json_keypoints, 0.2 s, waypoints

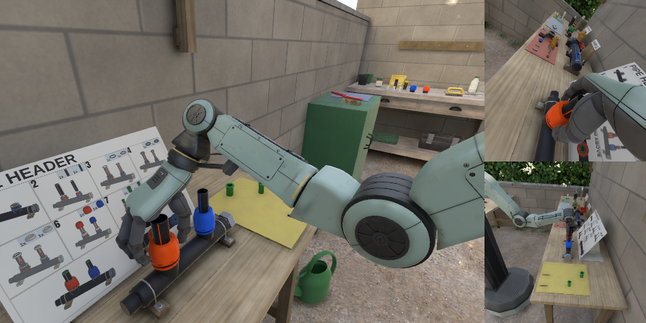R 662 196 107, 0 0 -100, 12 99 0, 60, tips 19 16 149, 31 95 150, 8 96 150, -13 48 79. Base. Camera 287 359 475, 63 -65 -43, -71 -70 2
{"arm": {"points": [661.4, 195.8, 226.7, 657.3, 156.1, 106.6, 666.6, 235.9, 106.8], "thumb": [19.4, 16.1, 148.7], "index": [30.9, 95.3, 149.8], "middle": [8.2, 95.8, 149.7], "ring": [-13.4, 48.5, 79.4]}, "base": [0.0, 0.0, 0.000]}

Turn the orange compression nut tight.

{"arm": {"points": [661.5, 195.9, 227.6, 669.4, 156.7, 107.6, 652.3, 235.1, 107.6], "thumb": [19.5, 16.5, 148.7], "index": [30.9, 95.4, 149.8], "middle": [8.2, 95.1, 149.7], "ring": [-13.4, 48.9, 79.7]}, "base": [-0.1, 0.0, 0.000]}
